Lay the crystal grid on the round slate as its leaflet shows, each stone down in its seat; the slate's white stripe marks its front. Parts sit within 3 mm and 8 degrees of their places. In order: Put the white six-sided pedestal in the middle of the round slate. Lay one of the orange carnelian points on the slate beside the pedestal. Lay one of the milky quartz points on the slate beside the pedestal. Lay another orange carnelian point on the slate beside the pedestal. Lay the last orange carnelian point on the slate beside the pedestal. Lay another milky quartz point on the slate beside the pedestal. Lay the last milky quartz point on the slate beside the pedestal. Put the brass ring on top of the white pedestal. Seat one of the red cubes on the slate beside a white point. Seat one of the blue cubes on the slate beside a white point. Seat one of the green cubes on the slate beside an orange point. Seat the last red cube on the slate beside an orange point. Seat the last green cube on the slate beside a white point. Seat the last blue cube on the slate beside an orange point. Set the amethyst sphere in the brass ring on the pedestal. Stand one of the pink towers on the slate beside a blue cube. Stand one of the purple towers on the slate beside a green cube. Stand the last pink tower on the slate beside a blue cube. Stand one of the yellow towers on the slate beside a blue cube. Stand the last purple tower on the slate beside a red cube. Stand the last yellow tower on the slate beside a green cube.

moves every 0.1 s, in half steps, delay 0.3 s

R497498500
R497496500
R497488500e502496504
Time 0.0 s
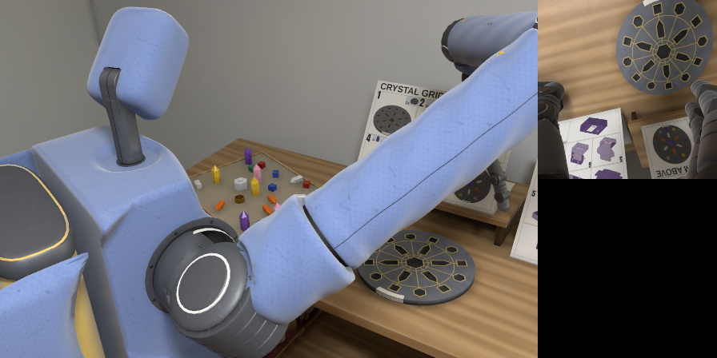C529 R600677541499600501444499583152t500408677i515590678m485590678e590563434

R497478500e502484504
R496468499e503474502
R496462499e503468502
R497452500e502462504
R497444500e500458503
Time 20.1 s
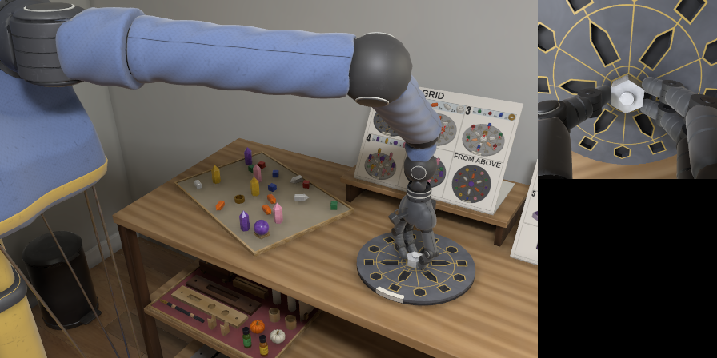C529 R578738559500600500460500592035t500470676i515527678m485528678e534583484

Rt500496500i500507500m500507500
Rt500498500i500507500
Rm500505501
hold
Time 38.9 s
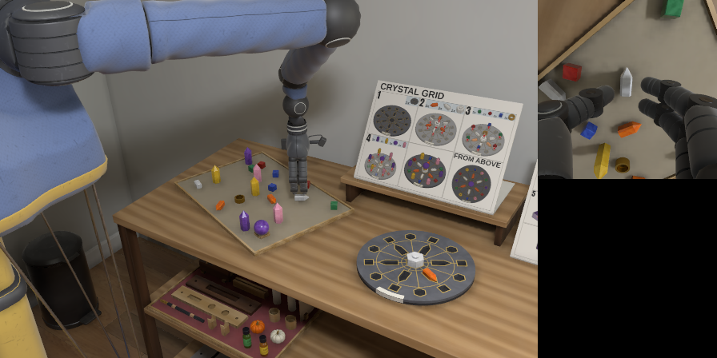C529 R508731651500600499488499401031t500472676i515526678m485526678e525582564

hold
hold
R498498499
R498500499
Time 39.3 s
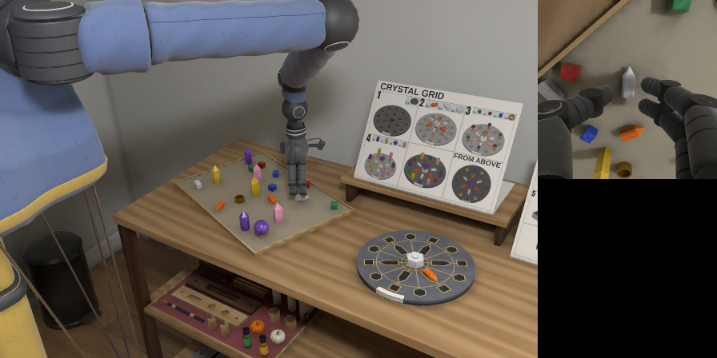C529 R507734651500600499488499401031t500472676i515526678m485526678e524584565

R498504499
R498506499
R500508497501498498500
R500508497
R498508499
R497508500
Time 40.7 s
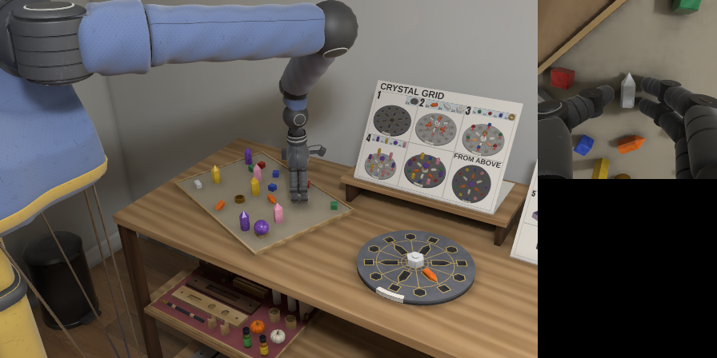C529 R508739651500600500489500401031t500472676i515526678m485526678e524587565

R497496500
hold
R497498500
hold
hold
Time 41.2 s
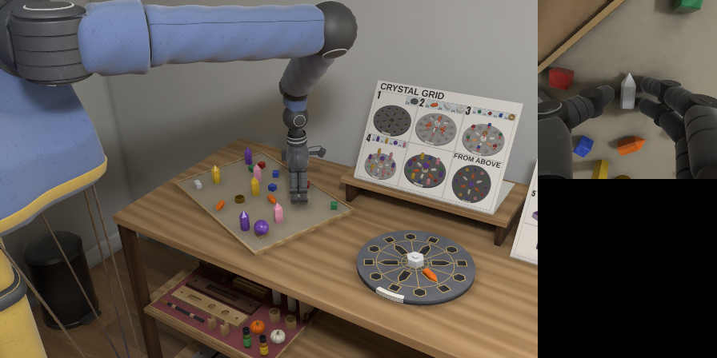C529 R508740651500600500489500401031t500472676i515526678m485526678e524588565

hold
R497496498
R497494498t500503501i500496500m500496500
Rt500504500i500495500m500495500
Rt500505500i500495500m500495500
R497496500t500505500i500495500m500495500
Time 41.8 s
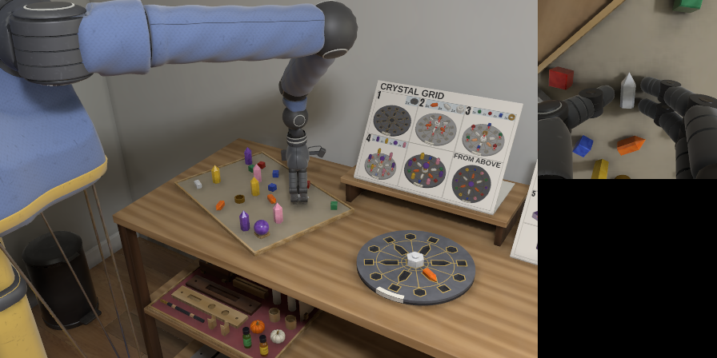C529 R508740651500600500489500401031t500472676i515526678m485526678e524588565

Rt500505500i500495500m500495500
Rt500505500i500495500m500495500
Rt500505500i500495500m500495500
Rt500501499i500499499m500499499
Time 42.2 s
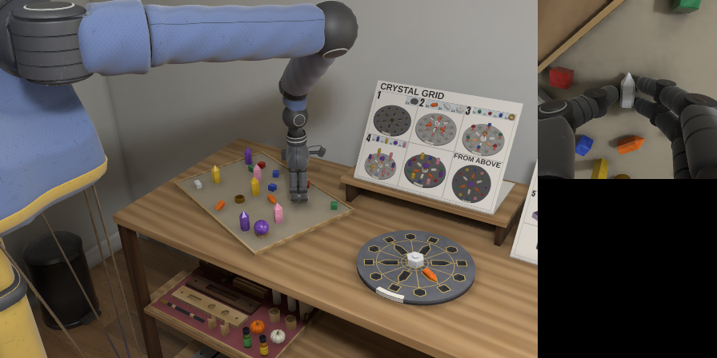C529 R508739651500600500489500401019t500478677i515520678m485520678e524588565

Rt500504498i500496498m500497498
Rt500508496i500494497m500494497
Rt500509497
Ri500494498
hold
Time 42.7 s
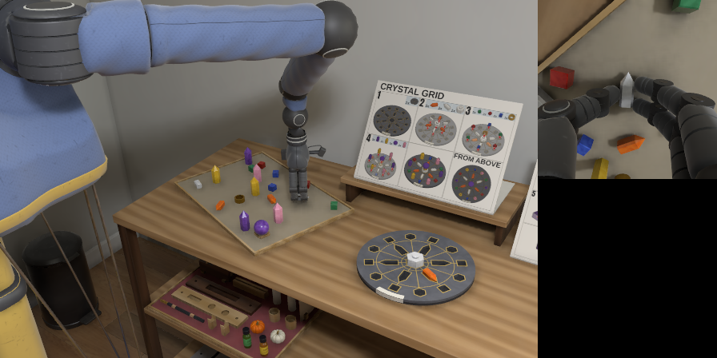C529 R508739651500600500489500401015t500480677i515517678m485517678e524587565

hold
R498488499
R498478499
R502460494
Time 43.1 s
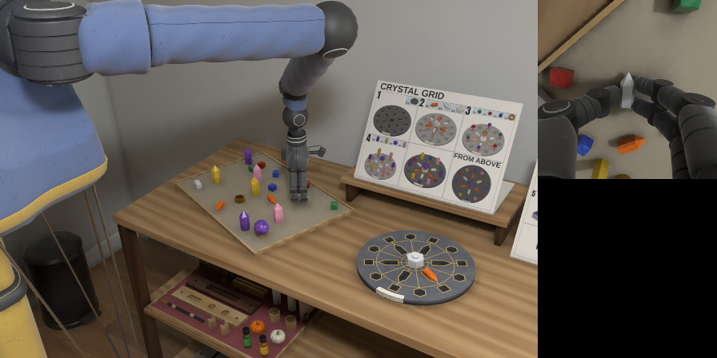C529 R508739651500600500489500401014t500481676i515517678m485517678e524588565

R506446485500502500500
R518434466502514501500
R525432446500526500500
R535436429500540500500
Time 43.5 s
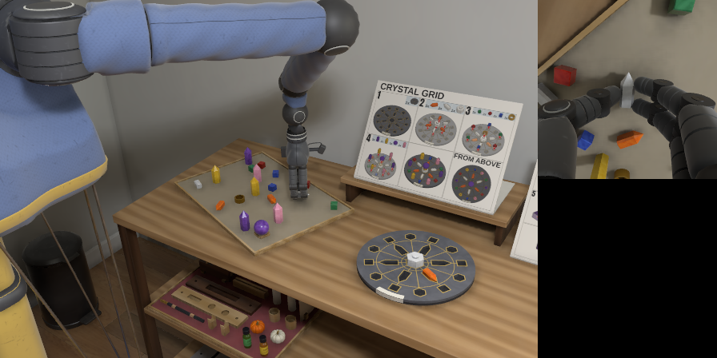C529 R508735650500600500489500401014t500481676i515517678m485517678e525585563

R539446420499548502500e528474409
R544458413499554502500
R545466409499558502500
R546476404499560502500
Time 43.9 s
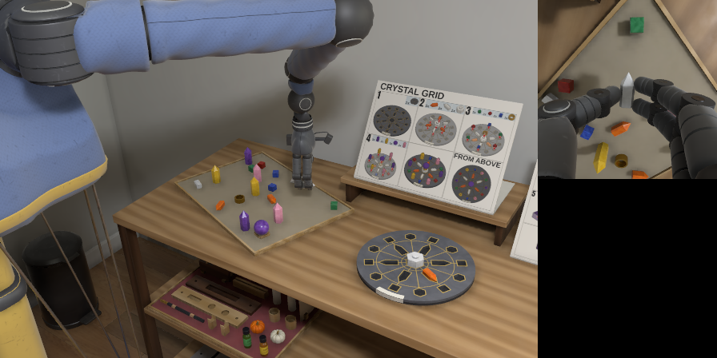C529 R514722640501600501472501404014t500481676i515517678m485517678e531577549

R547480406500560500500
R547486406498560499500e508500402
R548490404498562499500e504498406
R551490408498562499500
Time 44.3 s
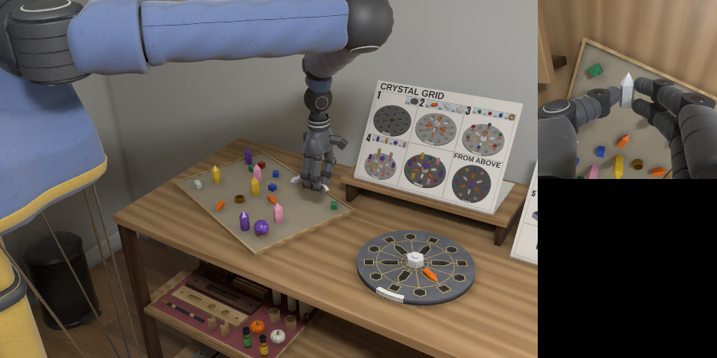C529 R524715620500600501435501424014t500481676i515517678m485517678e536575526

R551492408499564502500
R551496408499564502500
R556496407498564499500
R557500410498562499500e490504423
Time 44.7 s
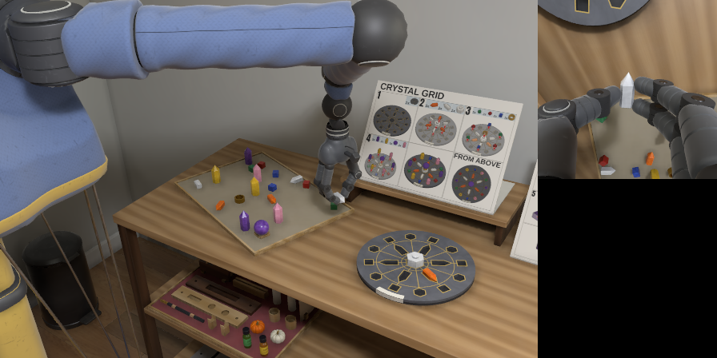C529 R535713600501600501408501460014t500481676i515517678m485517678e537574504

R555506412498560499500e488504429
R557514413498558499500e485514432
R554522413498556499500e485516439
R550536415498550499500e487518450
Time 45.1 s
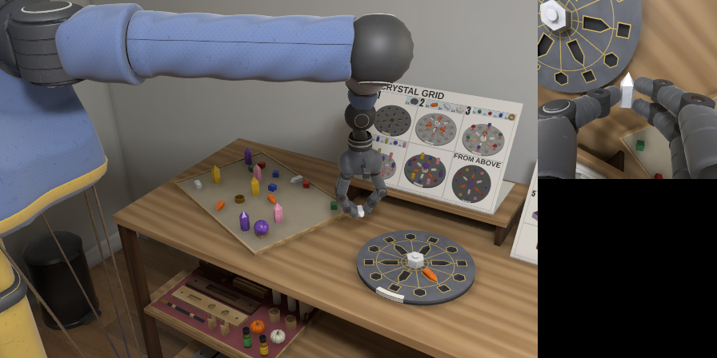C529 R547713580500600501400500506014t500481676i515517678m485517678e535576485

R548544418500542497500e486520452
R542550426501532498500e489522467
R534552438501520498500
R522550457
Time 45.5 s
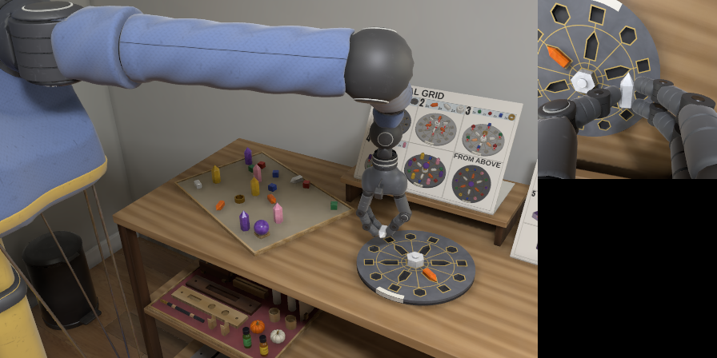C529 R559718562500600500411500546014t500481676i515517678m485517678e532578472

R511542471500502497500
R505530484
R500518493
R497508498500500500500
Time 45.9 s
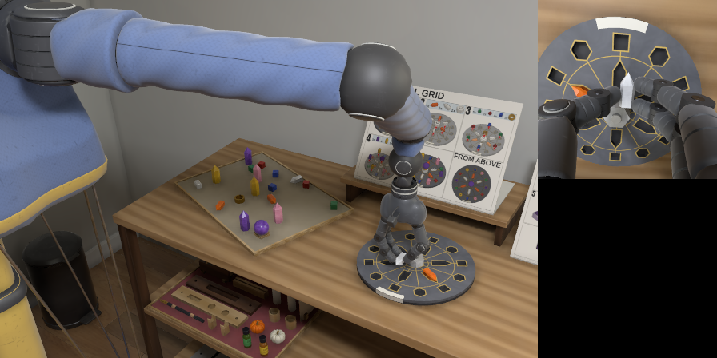C529 R567730549500600500420500560014t500481676i515517678m485517678e530582466

R497500500
hold
hold
hold
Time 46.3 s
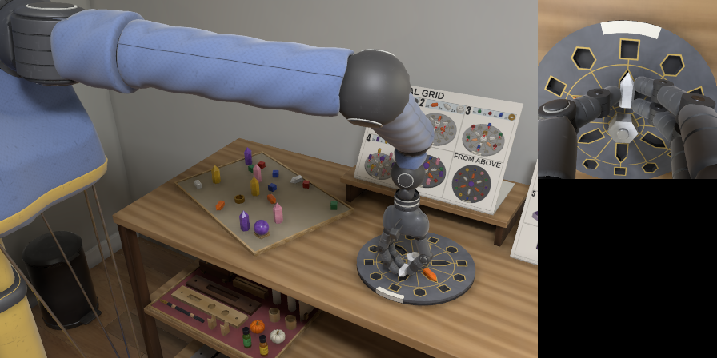C529 R568735546500600500420501560014t500481676i515517678m485517678e529585467

hold
R499500502
R502504501502500501500
R500506503
R499504502
R497502500
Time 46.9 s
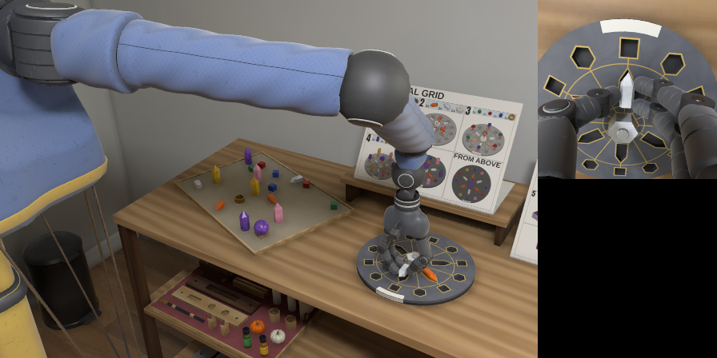C529 R568736547500600500420500560014t500481676i515517678m485517678e530585467

R497502500
hold
R497498500
R498496499
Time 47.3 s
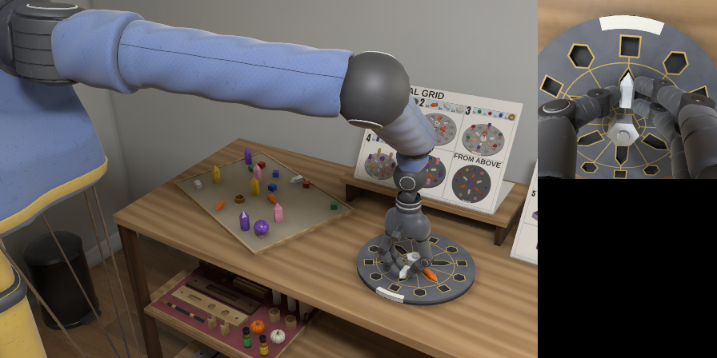C529 R569737547500600500420499560014t500481676i515517678m485517678e530586468

hold
hold
hold
hold
hold
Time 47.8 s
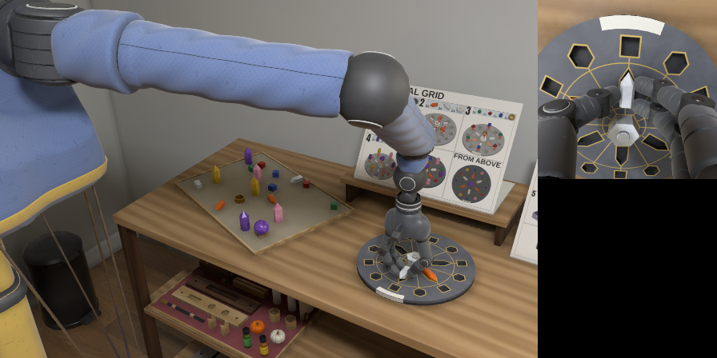C529 R569738547500600501420500560013t500481676i515517678m485517677e530586468

Rt500504498i500496499m500497499
Rt500501500i500499500m500499500
Rt500499500i500501500m500501500
Rt500497500i500503500m500503500
Rt500496500i500504500m500504500
Rt500496500i500504500m500504500
Ri500504500m500504500
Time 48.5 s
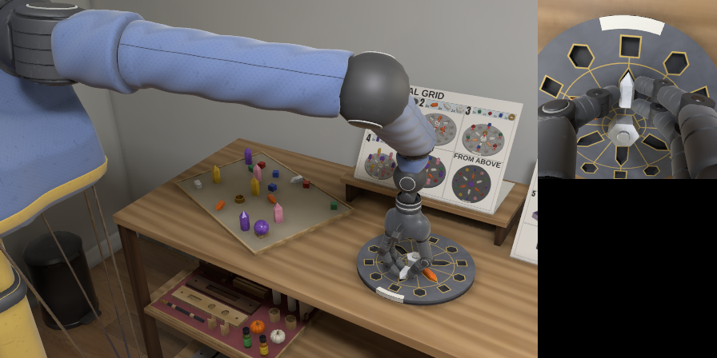C529 R569738547500600500420500560015t500480676i515518678m485517678e530586468

hold
Rt500499500
hold
hold
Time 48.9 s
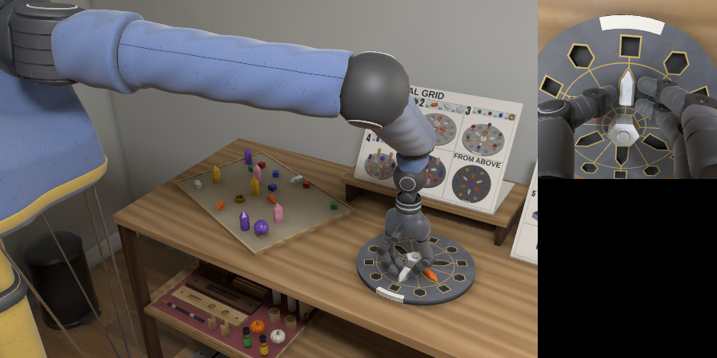C529 R569738547500600500420500560024t500476677i515522678m485522678e530586468

R496494499
hold
R497494500
hold
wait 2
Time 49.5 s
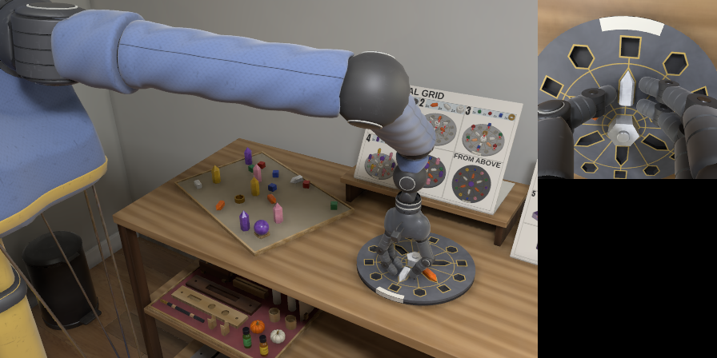C529 R569737547500600500420500560026t500475677i515524678m485523678e530586468

R497484500
R497472500
R497464500
R497468500
R498478499
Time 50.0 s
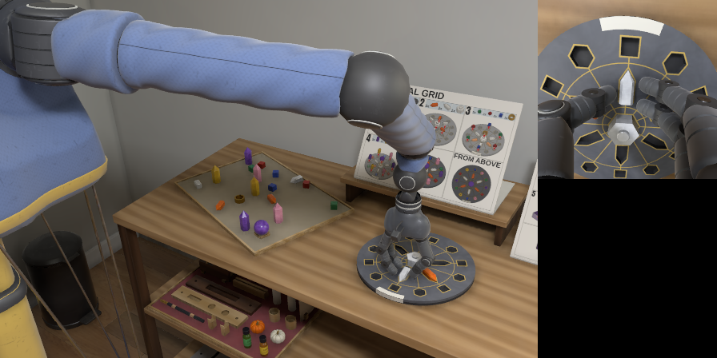C529 R569736547500600500420500560026t500475677i515524678m485523678e530585467

hold
hold
hold
R494498501502500501500t500498500i500502500m500503500
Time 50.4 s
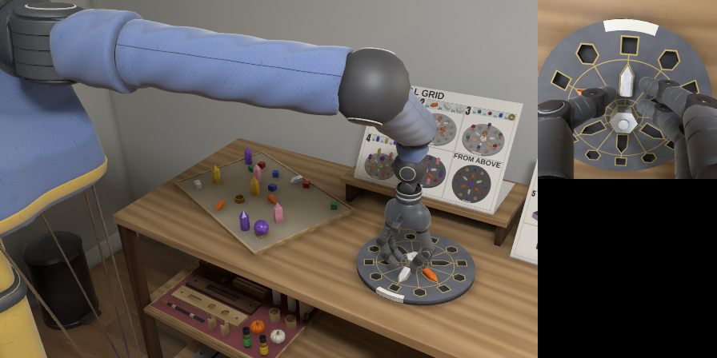C529 R569731547500600501420500560026t500475677i515524678m485523678e529583465

R492496504504500505500
R490496507506500509500i500502500
R491496508507500510500
R491496508507500510500
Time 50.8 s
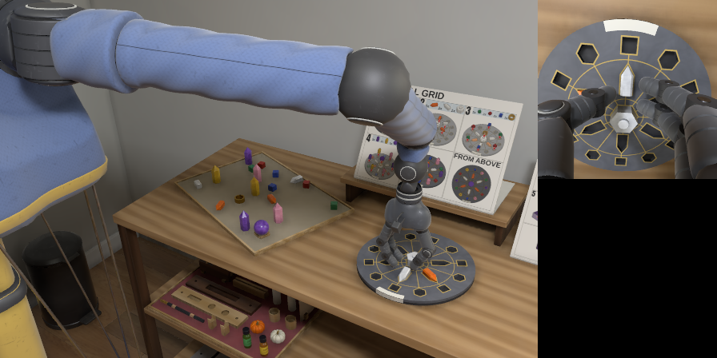C529 R569731547499600501420499560027t500474677i515524678m485524678e529583465

R491496508507500510500
R491496508507500510500
R491496508508500509500
R490496507508500509500
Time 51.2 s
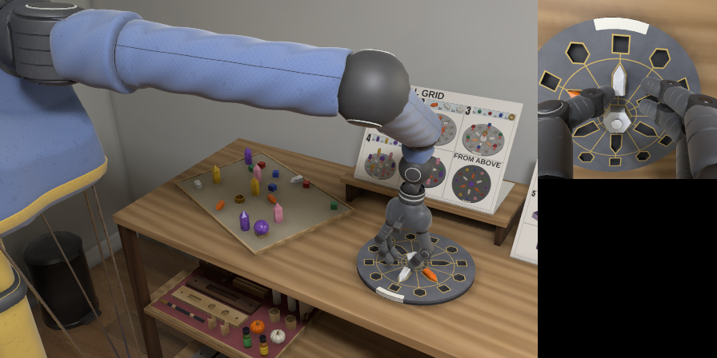C529 R567731548493600505420492560031t500473677i515526678m485526678e529584465

R490496507507500510500
R490496507507500510500
R492496504505500506500
R497498500503500502500
